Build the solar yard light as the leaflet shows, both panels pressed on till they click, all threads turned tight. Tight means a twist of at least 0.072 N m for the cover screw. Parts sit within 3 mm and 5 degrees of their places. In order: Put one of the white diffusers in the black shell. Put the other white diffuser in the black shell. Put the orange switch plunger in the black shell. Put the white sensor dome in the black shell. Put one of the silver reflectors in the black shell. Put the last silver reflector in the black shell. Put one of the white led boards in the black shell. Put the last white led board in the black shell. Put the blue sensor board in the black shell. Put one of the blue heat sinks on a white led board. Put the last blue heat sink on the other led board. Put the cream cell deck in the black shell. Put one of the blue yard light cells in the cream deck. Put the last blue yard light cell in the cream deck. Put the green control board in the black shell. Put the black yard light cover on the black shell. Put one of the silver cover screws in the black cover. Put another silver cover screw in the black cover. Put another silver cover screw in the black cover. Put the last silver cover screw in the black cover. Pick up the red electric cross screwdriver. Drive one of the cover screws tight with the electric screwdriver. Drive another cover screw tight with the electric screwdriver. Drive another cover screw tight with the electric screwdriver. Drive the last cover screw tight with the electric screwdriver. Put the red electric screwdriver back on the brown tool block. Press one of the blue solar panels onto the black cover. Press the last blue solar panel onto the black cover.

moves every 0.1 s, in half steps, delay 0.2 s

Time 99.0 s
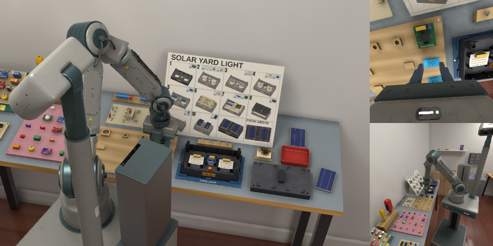C544 R492858589500600500597500475041e443728570

R500498500500500500500
hold
R500506500
R500516498
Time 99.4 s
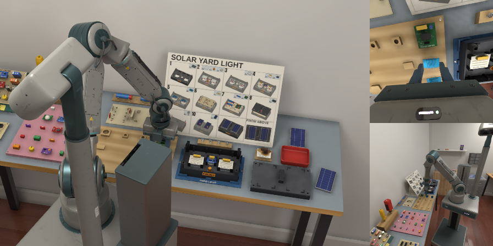C544 R491858589500600500597500476041e443728570

R500526498
R500530498
R500526500
R500518500
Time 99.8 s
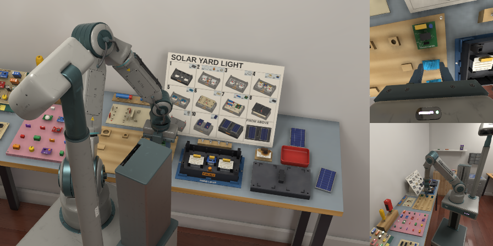C544 R491863589500600500597500476041e445730572

R500508500
hold
R498502500500500500482
hold
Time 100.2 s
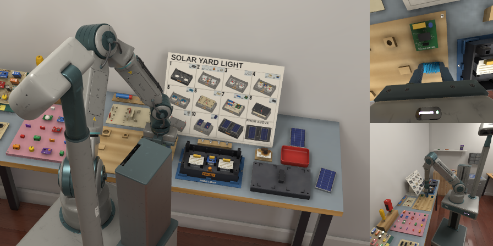C544 R491865589500600500597500476041e446732573

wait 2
R500500500
R500486500
R500466500
R500434498
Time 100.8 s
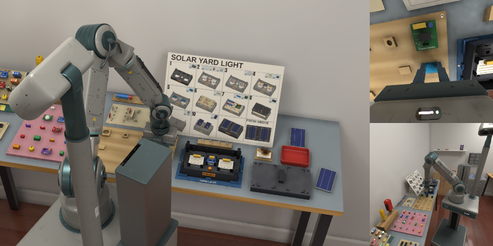C544 R491865589500600500597500476029e446731573

R506412496
R534416489500498502500
R565434482
R593462475498496500500e540500495
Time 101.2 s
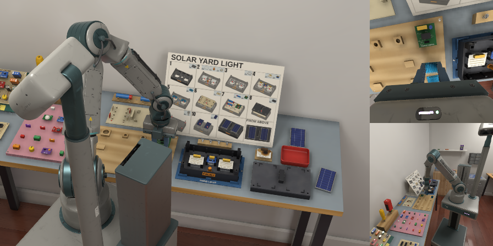C544 R494848588500600501597500477029e441723564

R603486470500494500500e556514510
R603510468500494500500e571524518
R595526473500496500500
R565542482500496498500
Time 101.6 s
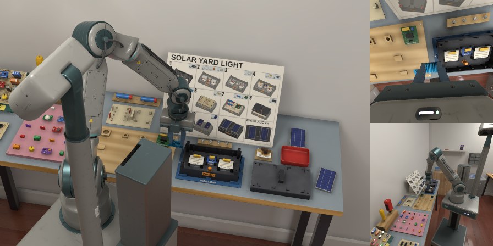C544 R511844583499600500598501480029e453725565

R534550491500496498500
R512544496
R504532498
R500518500
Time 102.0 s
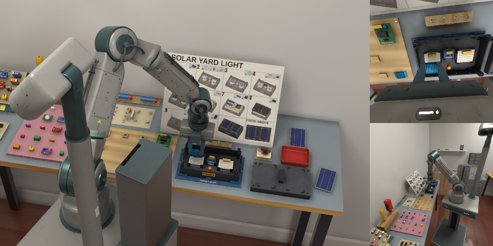C544 R523853579500600500598500483029e463731569

R498506500502498500500
hold
R500498500500500500500
hold
